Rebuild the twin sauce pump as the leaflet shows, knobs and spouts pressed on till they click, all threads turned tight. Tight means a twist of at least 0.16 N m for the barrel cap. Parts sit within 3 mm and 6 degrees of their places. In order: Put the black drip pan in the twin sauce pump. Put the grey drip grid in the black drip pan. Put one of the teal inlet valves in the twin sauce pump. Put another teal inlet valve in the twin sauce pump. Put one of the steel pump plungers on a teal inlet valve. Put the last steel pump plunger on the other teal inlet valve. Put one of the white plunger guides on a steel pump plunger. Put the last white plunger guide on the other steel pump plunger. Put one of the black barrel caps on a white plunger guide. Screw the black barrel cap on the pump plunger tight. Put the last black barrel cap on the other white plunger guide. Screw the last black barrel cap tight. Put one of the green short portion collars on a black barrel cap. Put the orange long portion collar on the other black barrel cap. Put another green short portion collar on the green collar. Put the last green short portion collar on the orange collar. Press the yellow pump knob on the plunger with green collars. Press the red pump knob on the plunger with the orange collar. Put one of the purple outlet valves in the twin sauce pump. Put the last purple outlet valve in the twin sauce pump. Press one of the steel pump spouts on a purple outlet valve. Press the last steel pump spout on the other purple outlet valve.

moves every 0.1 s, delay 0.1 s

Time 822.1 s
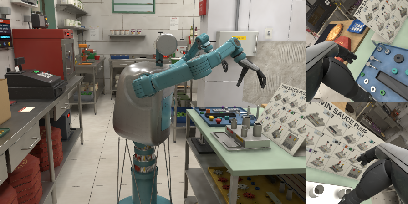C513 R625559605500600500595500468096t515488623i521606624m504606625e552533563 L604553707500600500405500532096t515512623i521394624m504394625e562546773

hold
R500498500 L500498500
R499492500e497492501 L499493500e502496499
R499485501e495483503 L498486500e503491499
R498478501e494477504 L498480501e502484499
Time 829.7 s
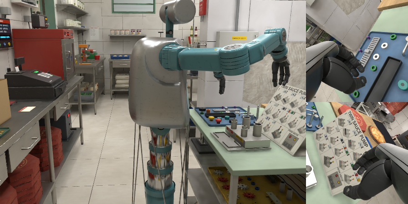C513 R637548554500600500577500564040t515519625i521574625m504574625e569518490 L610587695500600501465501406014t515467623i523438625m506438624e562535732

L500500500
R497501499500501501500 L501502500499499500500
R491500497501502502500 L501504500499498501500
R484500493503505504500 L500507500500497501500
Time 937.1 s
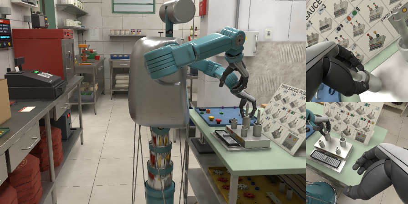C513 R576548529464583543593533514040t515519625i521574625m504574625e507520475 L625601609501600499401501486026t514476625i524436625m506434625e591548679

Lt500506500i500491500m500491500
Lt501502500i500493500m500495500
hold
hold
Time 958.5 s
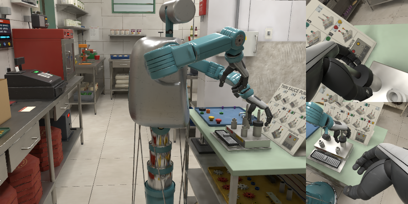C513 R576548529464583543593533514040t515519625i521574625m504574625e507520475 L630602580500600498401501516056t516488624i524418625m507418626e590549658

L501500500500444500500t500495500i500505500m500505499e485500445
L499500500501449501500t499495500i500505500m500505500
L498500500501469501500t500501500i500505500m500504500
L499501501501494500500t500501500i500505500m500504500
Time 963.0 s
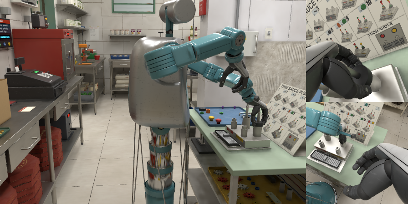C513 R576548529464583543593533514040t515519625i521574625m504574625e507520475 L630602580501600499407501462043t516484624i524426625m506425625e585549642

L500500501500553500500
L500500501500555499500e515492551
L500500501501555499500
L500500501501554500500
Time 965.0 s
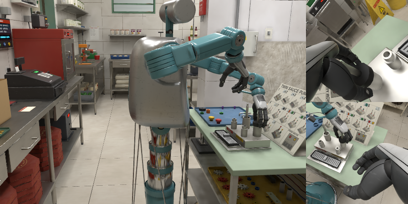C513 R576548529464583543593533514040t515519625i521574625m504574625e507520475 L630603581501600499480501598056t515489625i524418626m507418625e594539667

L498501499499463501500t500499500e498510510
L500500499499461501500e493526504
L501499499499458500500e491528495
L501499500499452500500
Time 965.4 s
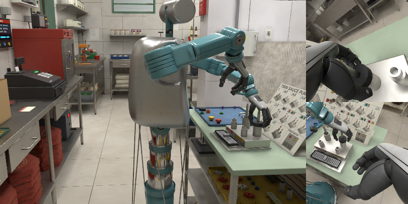C513 R576548529464583543593533514040t515519625i521574625m504574625e507520475 L629603580500600499431501572055t515488624i524418626m507418625e592546668

L501499500499447500500e494511472
L501500500500445500500
L501500500500444501500t500498500i500502500m500502500e490504452
L500500500500444501500t500495500i500505500m500505500
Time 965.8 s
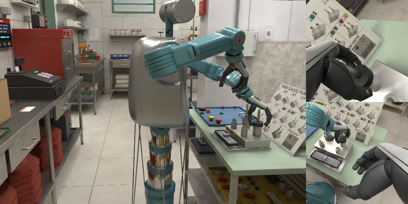C513 R576548529464583543593533514040t515519625i521574625m504574625e507520475 L630602580501600497400501501055t515488625i524418626m507418625e589550654

L499501500501446501500m500505500e484493444
L499501500501463501500t500501500i500505500m500505500
Lt500502500i500505500m500505500
L500500501501515499500i500505500m500501500e508497515
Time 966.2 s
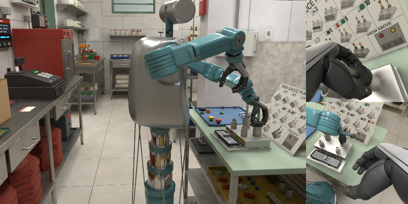C513 R576548529464583543593533514040t515519625i521574625m504574625e507520475 L630603580501600498413500451047t515487625i524425626m507424626e584548638

L499500501501539499500i500506500
L499500501501552500500t500497499i500501499m500502499
L499500500500555500500t500492499i500503499m500504499
L499500499500555500500t501489499i499505499m500506499
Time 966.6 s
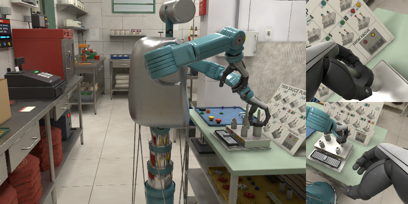C513 R576548529464583543593533514040t515519625i521574625m504574625e507520475 L630603580501600499401501516045t515486624i524426625m507425625e590548657

L499500499500555499500i499507499
L499500500500551500500t500490499i499508499m500506499
L500500500500545500500i500508499
L500500500500541500500
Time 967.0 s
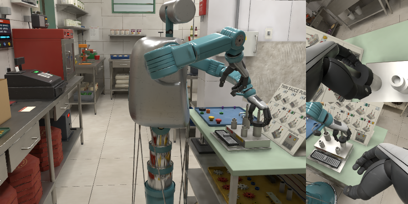C513 R576548529464583543593533514040t515519625i521574625m504574625e507520475 L630603580501600499444502583044t515484624i524426626m507426625e593544669

L500500501500539500500
L501500501500537500500
L501500501500537500500t501493500i499506499m500504499
L501500501501538500500t500498500i500502500m500501500
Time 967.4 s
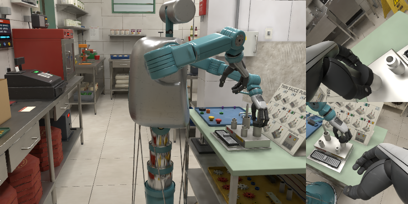C513 R576548529464583543593533514040t515519625i521574625m504574625e507520475 L630603580502600499497502600044t516485624i524425626m507426626e593544665

L501500501501539500500t499501500i500499500m500499500
L500500501500533500500i500499500m500499500
L498501500500519501500t499503500i500499500m500498500
L499501500500500500500t500503500i500499500m500498500
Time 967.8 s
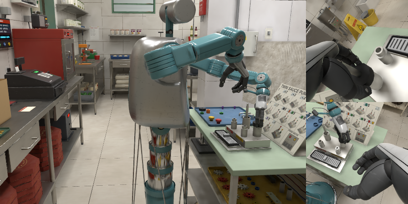C513 R576548529464583543593533514040t515519625i521574625m504574625e507520475 L630603580501600498534502594048t515486624i524423626m507424626e590544651

L501500500500480500500t500505500i500495500m500493500e506499529
L501500501500466500500t500502500m500495500
L499500501500462501500
L498500500499463501500t500499500
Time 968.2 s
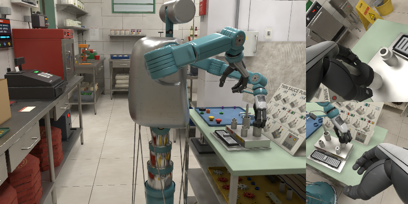C513 R576548529464583543593533514040t515519625i521574625m504574625e507520475 L630603581502600499493501600056t515489624i524418626m507418626e593542664

L498500499499464501500e502494517
L498500499499463501500e498507510
L500500500499460501500
L501499500499458500500m499500499
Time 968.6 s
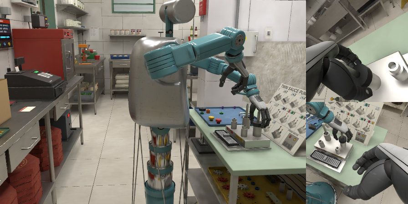C513 R576548529464583543593533514040t515519625i521574625m504574625e507520475 L629603581501600499442501582055t515488624i524418626m507418626e593543669

L501499499499453500500
L501500499499448500500
L501500499499445500500
L501500500499444501500t500498500i500502499m500501500
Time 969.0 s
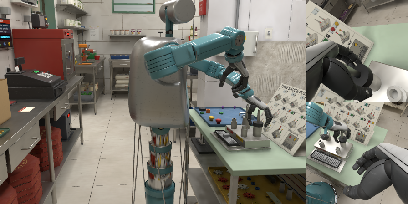C513 R576548529464583543593533514040t515519625i521574625m504574625e507520475 L630603580501600498402501522055t515488624i524418626m506418625e590549659

L500500500500444501500t500495500i500505499m500505500e485503447
L499500500501446501500t500495500i500505500
L499500500501462500500t501500500i500505500m500505500
L499501501501484500500t500501500i500505500m500504500
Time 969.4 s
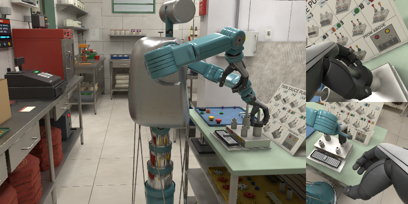C513 R576548529464583543593533514040t515519625i521574625m504574625e507520475 L630603580501600498412500452047t515485624i524424625m506423625e584550639

Li500505500m500499500
Li500505500
Lt500496500i499500500m500501500
L499500499t501492499i499502499m500504499
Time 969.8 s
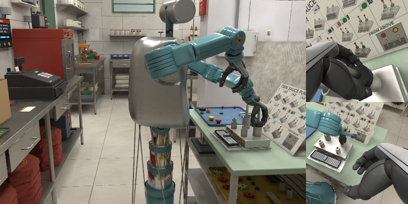C513 R576548529464583543593533514040t515519625i521574625m504574625e507520475 L630603580501600498413500450047t515487625i524427626m506423625e583549638

L499500499500501500500t501488499i499504499m500506499
L500500500500518500500t501490499i499506499
L501500500500540500500t500490499i499507499m500506499e517501542
L500500500500552499500
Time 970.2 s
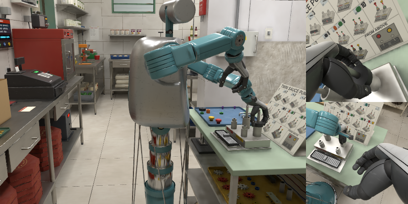C513 R576548529464583543593533514040t515519625i521574625m504574625e507520475 L630603580501600498403501476043t515484624i524426625m506425625e587550646

L500500501501555499500
L500500501501555499500e512491546
L500500501500555500500
L500500501500550500500
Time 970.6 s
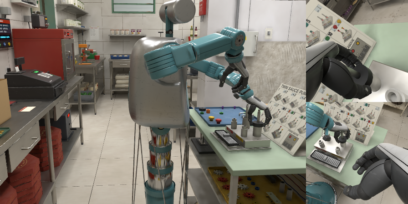C513 R576548529464583543593533514040t515519625i521574625m504574625e507520475 L629603580501600499416501554043t516484624i524426625m506425625e592547665

L501500501500544500500e506482515
L501500501500540500500
L501500501500538499500
L502500501500537499500
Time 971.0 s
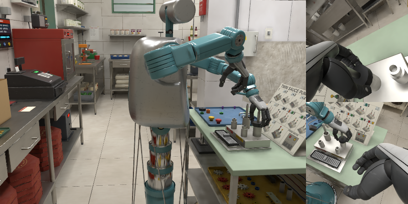C513 R576548529464583543593533514040t515519625i521574625m504574625e507520475 L629603580501600499462501592043t516484624i524426625m506425625e593542669

L502500501500537500500t499493499i500505499m500504499
L502500501500538500500t499497500i500502500m500501500
L503500501500539499500t499500500i500499500m500499500
L502500501500535499500t499501500m500499500
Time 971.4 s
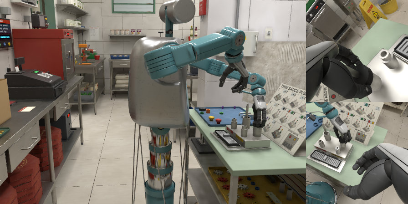C513 R576548529464583543593533514040t515519625i521574625m504574625e507520475 L630603580502600499517501599045t516485625i525424625m506424625e592544658

L500500500500520500500t499502500i499499500m500498500
L499500500500502500500t500503500i499499500m500498500
L500499500500482500500t500505500i500495500m500495500e506499526
L500500501500467501500t500503500
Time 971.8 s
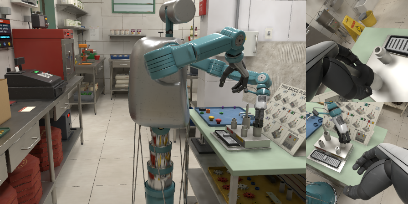C513 R576548529464583543593533514040t515519625i521574625m504574625e507520475 L630603580502600499523501597051t516488625i524421625m506421625e592544656

L500500501500462501500t500501500
L499500500499463501500i500499500
L498500499499464501500
L498501499499463501500e499503511
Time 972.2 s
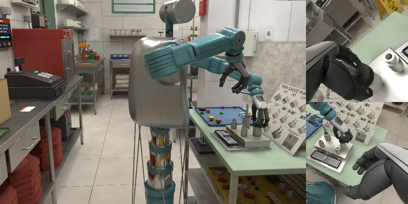C513 R576548529464583543593533514040t515519625i521574625m504574625e507520475 L630603580501600499469501595055t515489625i524418625m506419625e594540668

L500500500499461501500
L501499500499458501500
L501499499499453500500
L501500499499448500500
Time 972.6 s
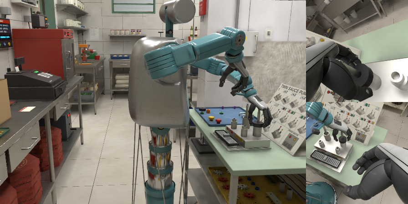C513 R576548529464583543593533514040t515519625i521574625m504574625e507520475 L630603580500600499420501560055t515489625i524418625m506419625e593544666

L501500499499445500500
L501500500500444500500t500499500i500501500m501501500
L500500500500444501500t500495500i500505500m501505500
L499500500500445501500m500505500e481500444
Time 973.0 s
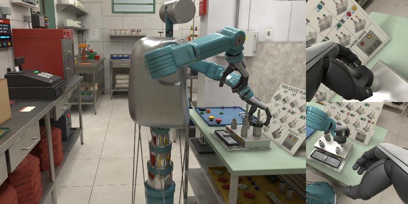C513 R576548529464583543593533514040t515519625i521574625m504574625e507520475 L630603580501600497401501483053t515488625i524420625m507420625e588550649

L498501500501461501500t499500500i500505500m500505500
L498500500501483500500t500501500i500505500m500505500
L500501501501512500500i500505500m500501500
L500501501501537500500t500499500i500501500
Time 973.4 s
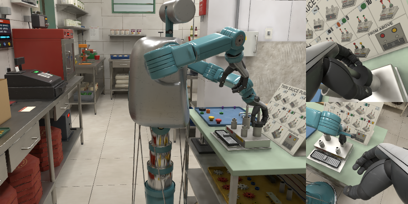C513 R576548529464583543593533514040t515519625i521574625m504574625e507520475 L630603580501600498406500465047t515487625i524426626m507424626e585549641

L499500500501551499500t500495499i500502499m500502499e518498551
L499500500501555499500t501490499i499503499m500504499
L500500501501556500500t500489499i499505499m500505499
L500500501500555500500e509488540
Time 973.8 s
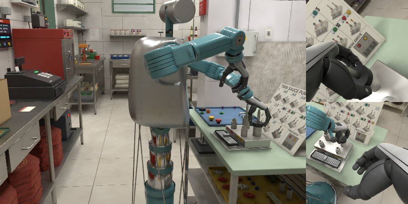C513 R576548529464583543593533514040t515519625i521574625m504574625e507520475 L630603580501600499406501534044t516485624i524426625m506425625e591548661

L500500501500551500500t499490499i500507499m500506499
L500500501500545500500e507481516
L501500501500540500500i499507499
L501500501500537500500
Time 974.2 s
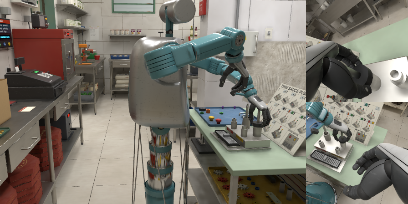C513 R576548529464583543593533514040t515519625i521574625m504574625e507520475 L629603580501600499449501586043t516484624i524426625m506425625e594541669

L502500501500536500500
L502500501500536500500t499492499i499506499
L502500501500537500500t499497500i500502500m500502500
L502500501500538500500t499500500i500499500m500499500
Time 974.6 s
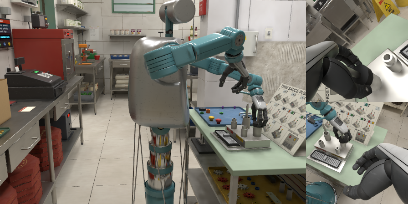C513 R576548529464583543593533514040t515519625i521574625m504574625e507520475 L630603580501600499506501600045t516485625i524425625m506425626e593543663

L502500501500537500500t499501500i500499500m500499500
L500500500500524500500t500502500i500499500m500498500
L499500500500506500500t500503500i500499500m500498500
L500499500500485500500t500505500i500496500m500495500e505499523
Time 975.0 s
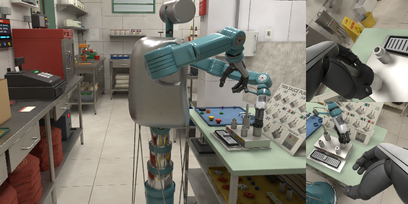C513 R576548529464583543593533514040t515519625i521574625m504574625e507520475 L630603580501600498533502594048t516486625i524423625m506423626e591543651

L501500501500469500500t499503500i500495500m500495500
L500500501500462500500t499501500
L499500499499463501500e506486528
L498500499499465501500t500499500e504487518
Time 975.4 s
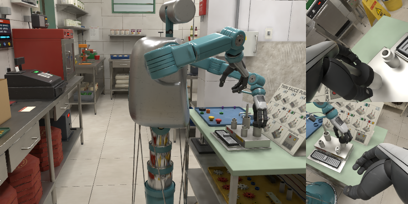C513 R576548529464583543593533514040t515519625i521574625m504574625e507520475 L630603580502600499484501599056t515489625i524418625m506418626e594540666

L498500500499465501500e500501512
L499500500499462501500e495519507
L500500499499459501500e491529499
L502499499499455500500
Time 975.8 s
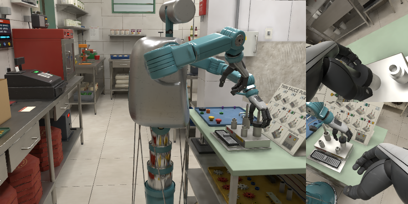C513 R576548529464583543593533514040t515519625i521574625m504574625e507520475 L629603580500600499435501576055t515488625i524418625m506418626e592546669

L501499499499450500500
L501500500499446500500e494507466
L501500500500444501500
L501500500500444501500t500495500i500505500m500506500
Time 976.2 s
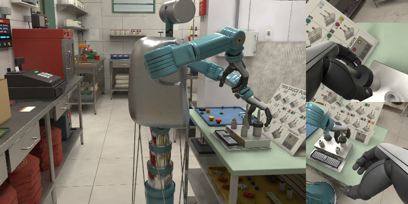C513 R576548529464583543593533514040t515519625i521574625m504574625e507520475 L630603580501600497401501510055t515488625i524418625m506418626e589550656

L499501500500444501500e484498444
L498501500501454501500t500500499i500505500m500506500e487488451
L499500501501476500500t500501500i500505500m500506500
L500500501501493500500i500505500m500501500
